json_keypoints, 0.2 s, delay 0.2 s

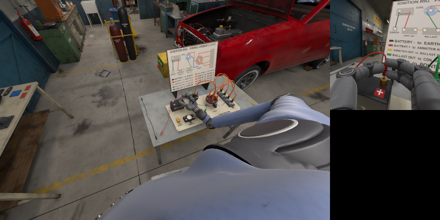R 722 -499 976, 98 19 5, 19 -98 2, 1, tips 0 -13 160, 15 9 161, -15 13 160. Base. Camera 122 -42 1722, 56 -26 -79, -43 -90 0
{"arm": {"points": [604.0, -521.4, 971.0, 719.8, -488.5, 976.2, 723.8, -509.4, 976.6], "thumb": [0.0, -12.9, 159.6], "index": [15.2, 9.3, 161.1], "middle": [-15.2, 12.6, 160.5]}, "base": [0.0, 0.0, 0.000]}

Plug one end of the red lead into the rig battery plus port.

{"arm": {"points": [600.6, -522.0, 968.1, 716.5, -489.5, 973.1, 720.3, -509.7, 973.5], "thumb": [0.0, 3.8, 148.2], "index": [15.2, -4.6, 152.6], "middle": [-15.2, -1.4, 152.4]}}
